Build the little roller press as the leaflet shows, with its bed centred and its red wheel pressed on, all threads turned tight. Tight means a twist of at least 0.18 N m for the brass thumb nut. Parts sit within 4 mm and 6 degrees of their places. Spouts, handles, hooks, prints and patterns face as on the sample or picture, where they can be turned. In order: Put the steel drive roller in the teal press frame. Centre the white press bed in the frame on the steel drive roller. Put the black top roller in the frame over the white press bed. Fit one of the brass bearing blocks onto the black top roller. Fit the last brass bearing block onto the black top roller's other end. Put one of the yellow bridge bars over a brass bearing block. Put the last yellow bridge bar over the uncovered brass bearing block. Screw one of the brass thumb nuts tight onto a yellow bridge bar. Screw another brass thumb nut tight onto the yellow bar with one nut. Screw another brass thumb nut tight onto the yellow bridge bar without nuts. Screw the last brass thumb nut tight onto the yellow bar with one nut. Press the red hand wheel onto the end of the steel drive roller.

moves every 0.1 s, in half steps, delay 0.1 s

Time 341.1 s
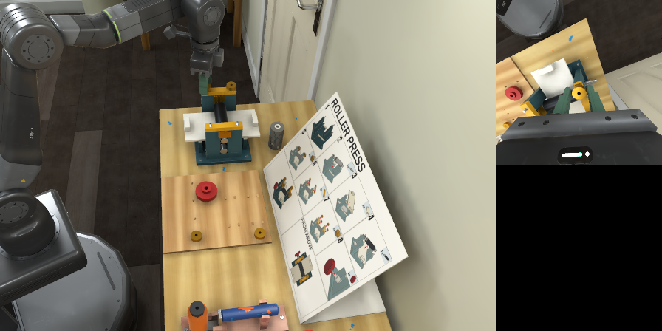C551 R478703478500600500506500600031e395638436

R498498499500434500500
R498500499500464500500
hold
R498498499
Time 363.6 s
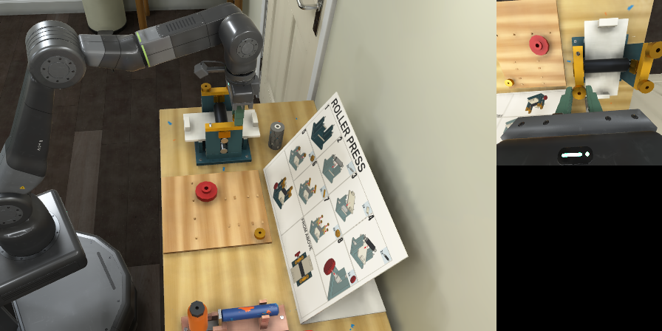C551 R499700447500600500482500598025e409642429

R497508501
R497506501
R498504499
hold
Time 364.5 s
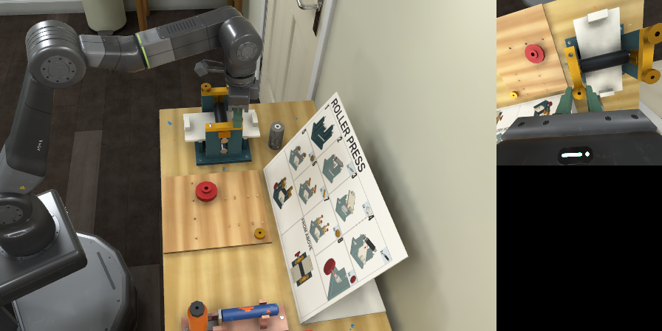C551 R499702447500600500507500600025e409642429

R500500500500610500500
R500500500500612500500
R500500500500614500500
R500500500498614499500
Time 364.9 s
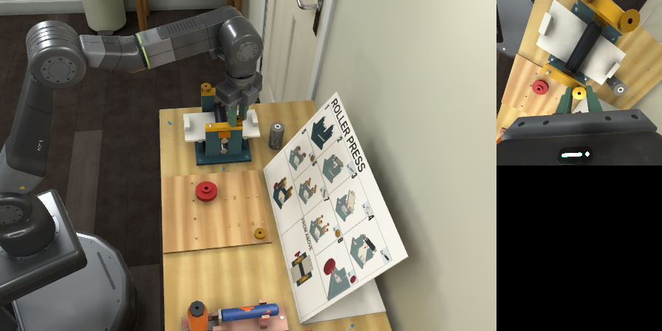C551 R499702448500600500577500563025e409642429

R498500499498612499500
R498500499500612500500
R498500499500612500500
R498500499500612500500
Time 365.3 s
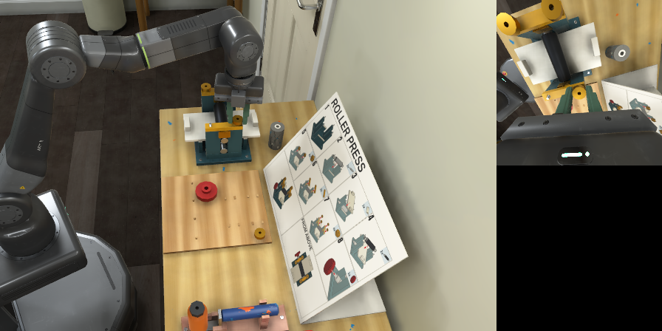C551 R499702448500600500599500485025e409642429

R498500499500612500500
R498500499500612500500
R498500499500612500500
R498500499500612500500
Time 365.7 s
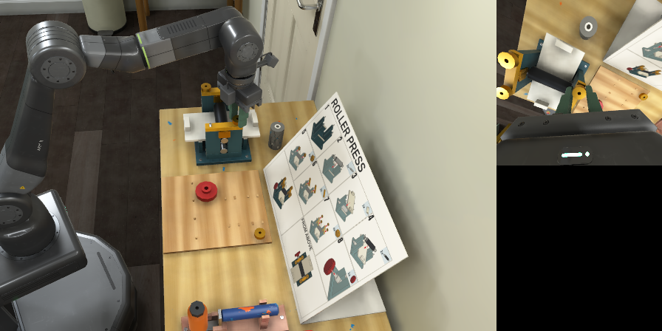C551 R499702447500600500556500417025e409642429

R498500499500612500500
R498500499500612500500
R498500499500614500500
R498500499500614500500
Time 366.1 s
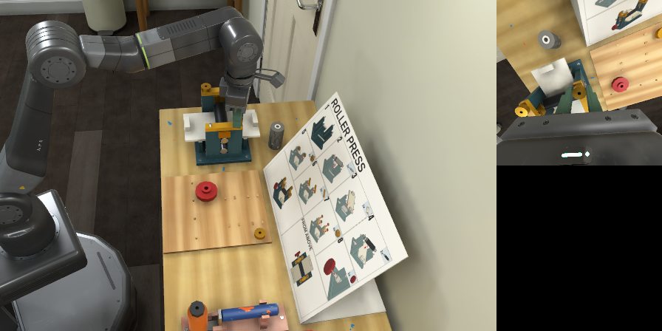C551 R499702447500600500476500403025e409642429

R498500499499612502500
R498500499499612502500
R498500499500612500500
R498500499500612500500
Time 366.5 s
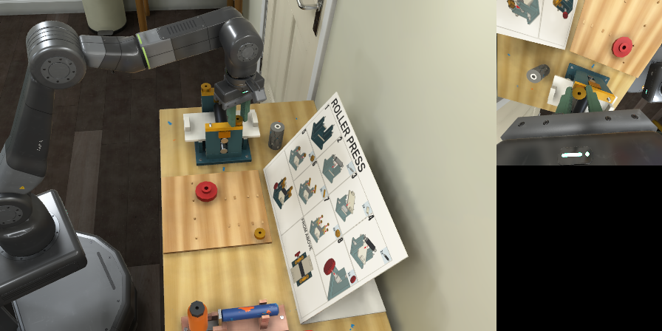C551 R499702447500600500412500453025e409642429

R498500499500612500500
R498500499500608500500
R498500499500590500500
R498500499500568500500
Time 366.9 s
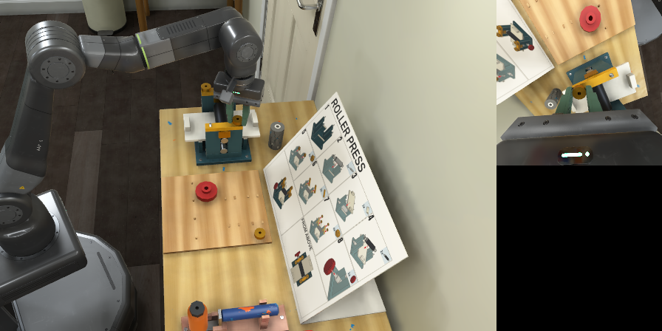C551 R499702447500600500405500531025e409642429

R498500499500538500500
hold
hold
R498500499500500500510
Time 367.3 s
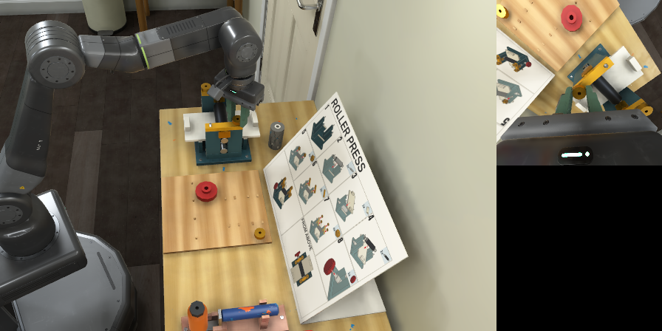C551 R499702447500600500415500553025e409642429

R498500499500500500506
hold
hold
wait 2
R497498501500494500500
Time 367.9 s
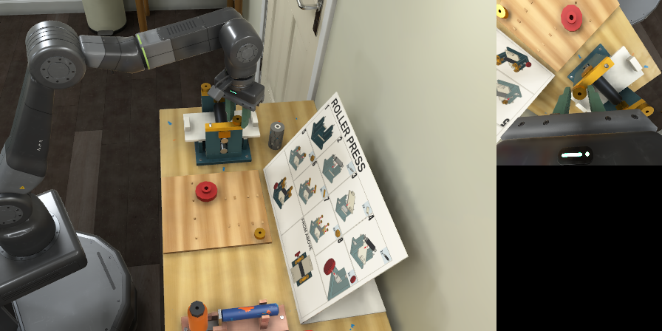C551 R499703447500600500415500552031e409642429

R497498501500474500500
R498498499500450500500
R498498499500422500500
R500498500500400500500
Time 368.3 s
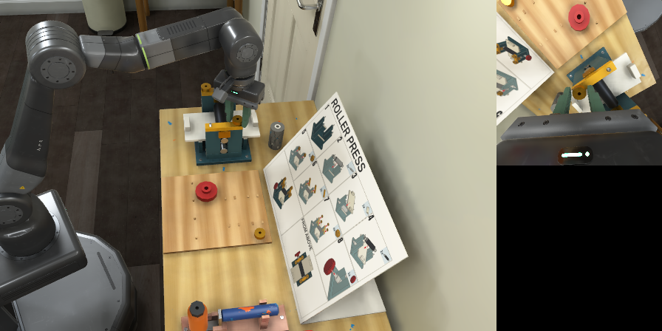C551 R499702447500600500406500535031e409642429

R500498500500390500500
R498498499500388500500
R497498501501388498500
R497498501501388498500
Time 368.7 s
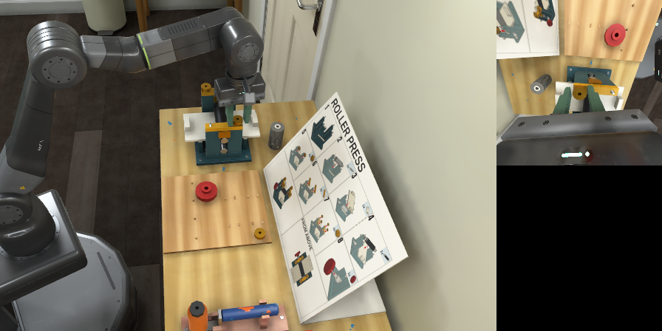C551 R499702447500600500413500450031e409642429

R497498501500386500500
R500500500500386500500
R500500500500388500500
R498498499500388500500
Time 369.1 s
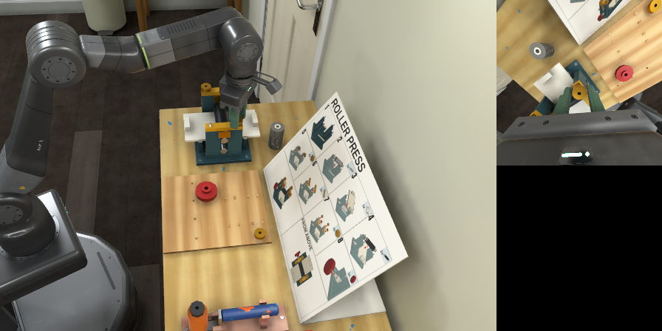C551 R500702447500600500479500402031e409642429

R497498501500388500500
R497498501500388500500
R497498501500388500500
R497498501500388500500
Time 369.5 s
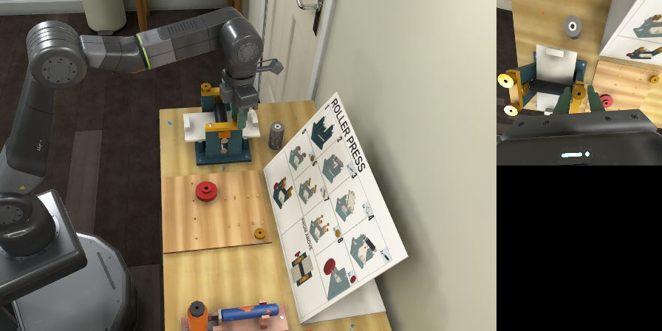C551 R500702447500600500550500413031e409642429

R497498501500388500500
R497498501500388500500
R498498499501388498500
R498498499501388498500
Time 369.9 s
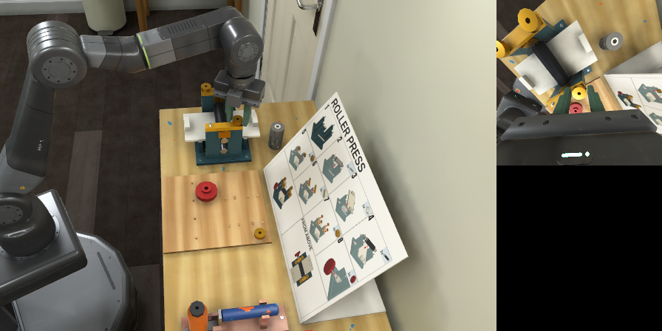C551 R499702448499600500598500478031e409643429

R497498498500388500500
R496500500500388500500
R497500501500388500500
R498498499500386500500
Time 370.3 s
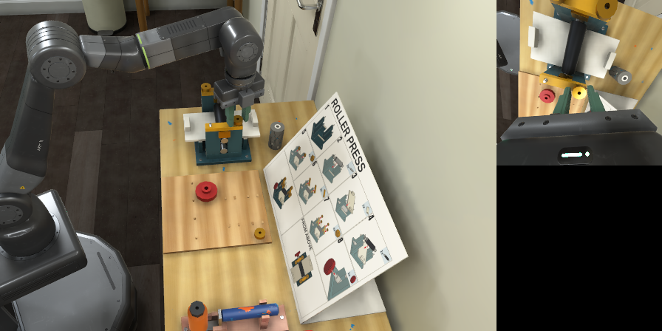C551 R499702447500600500582500558031e409642429

R498498499500386500500
R498498499500392500500
R498498499501410498500
R498498499501434498500
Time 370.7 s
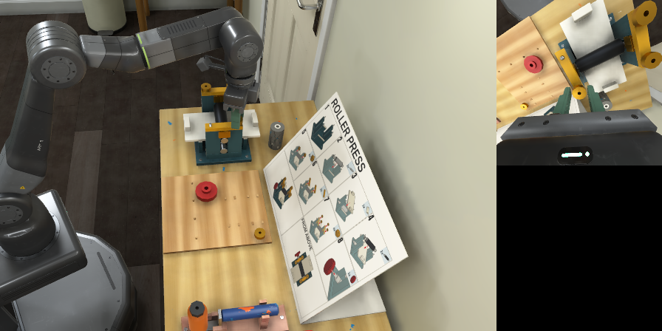C551 R499702447500600500513500599031e409642429

R497498498500464500500
R497498501
R497498501500498500500
hold
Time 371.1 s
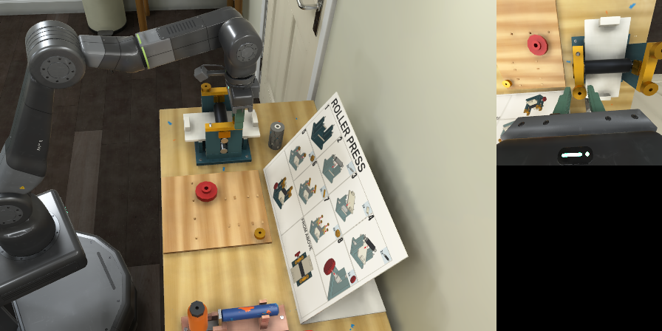C551 R499702447500600500481500598031e408642429

R498498499
R500498500500500500469
hold
hold
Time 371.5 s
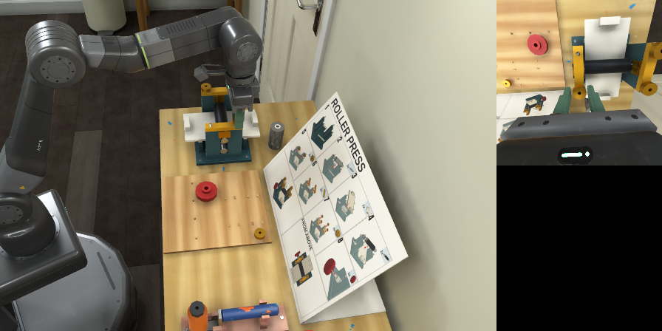C551 R499702447500600500481500598029e409642429

hold
R497500498500504500500
R497500498500526500500
R498500499500550500500
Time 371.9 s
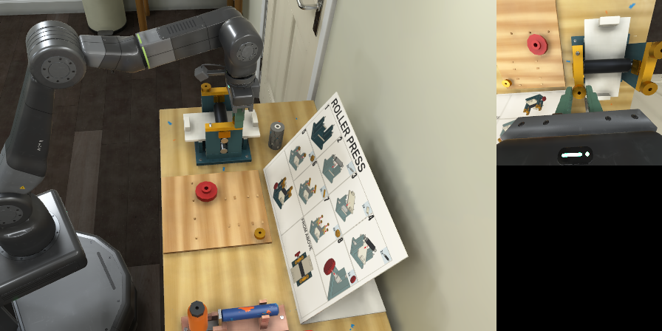C551 R499702447500600500484500599026e409642429

R497500501500578500500
R497500501500602500500
R497500501500612500500
R497500501500612500500
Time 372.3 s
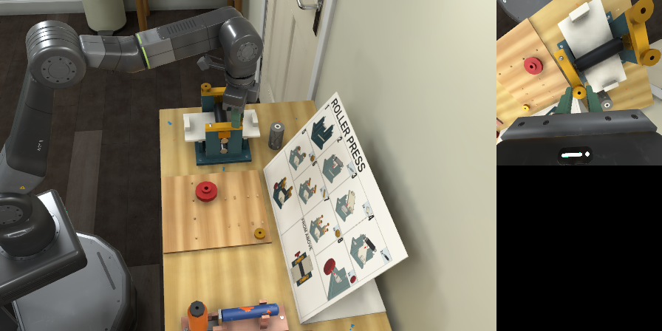C551 R499702447500600500536500593026e409642429

R497500501500612500500
R498500499500612500500
R498500499500612500500
R498500499500612500500
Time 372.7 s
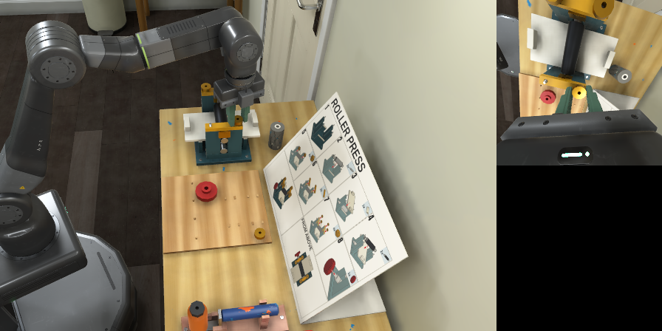C551 R499702447500600500596500527026e409642429

R500500500500612500500
R500500500500612500500
R500500500500612500500
R500500500500612500500
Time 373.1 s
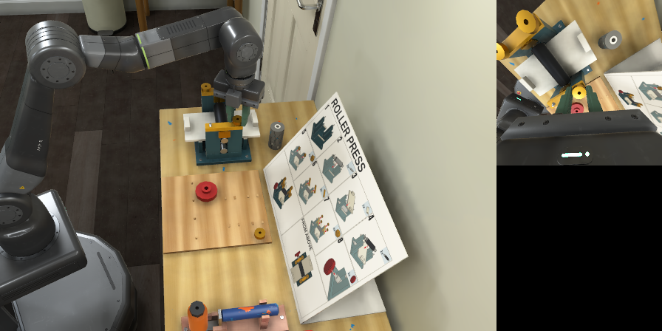C551 R499702447500600500590500456026e409642429

R500500500500612500500
R500500500500612500500
R500500500500614500500
R500500500500614500500
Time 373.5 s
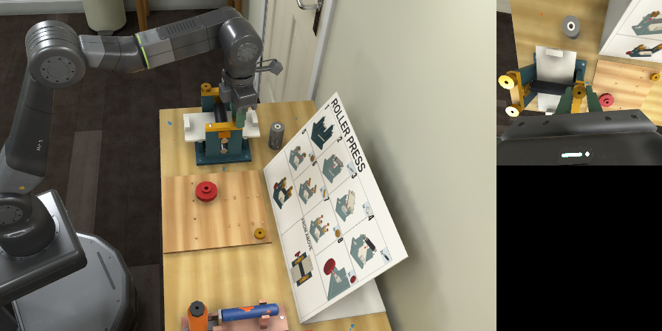C551 R499702447500600500518500402026e409642429

R499500497500612500500
R499500497500612500500
R499500497500612500500
R499500497500612500500
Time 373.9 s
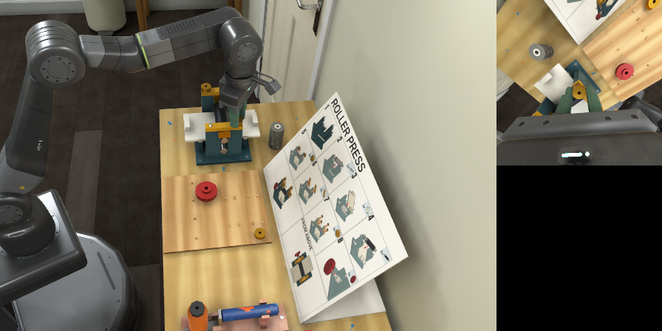C551 R499702447500600500447500415025e409642429

R499500497500612500500
R498500499500612500500
R498500499500614500500
R498500499500610500500
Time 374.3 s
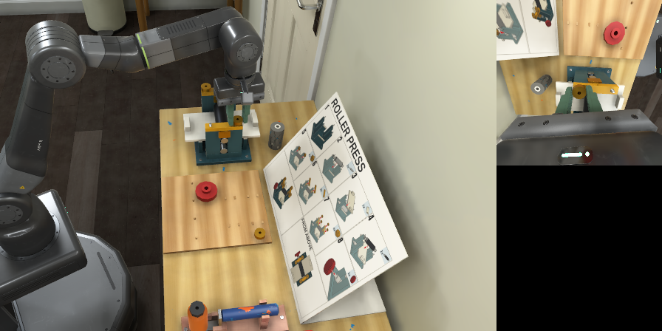C551 R499702447500600500402500482025e409642429

R498500499500590500500
R498500499500566500500
R498500499500536500500
R497500498500512500500
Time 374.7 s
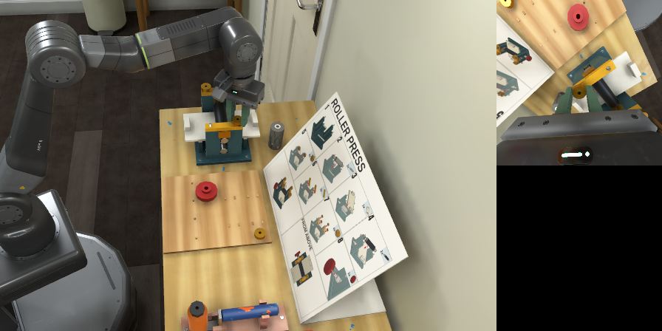C551 R499702447500600500412500547025e409642429

R497500498500502500500
hold
R498500499500500500510
R498500499500500500506
hold
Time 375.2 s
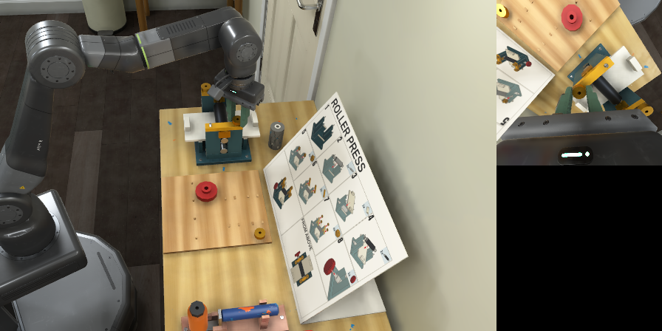C551 R499702447500600500415500552025e408642429

hold
R498498499500496500500
R498498499500474500500
R498498499500450500500
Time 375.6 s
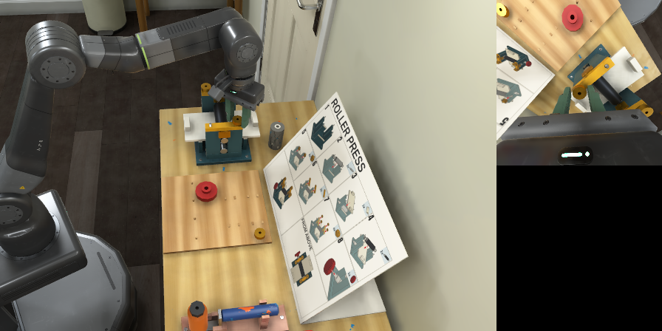C551 R499702447500600500413500549031e409642429

R498498499500422500500
R498498499500400500500
R498498499500390500500
R497498501500388500500
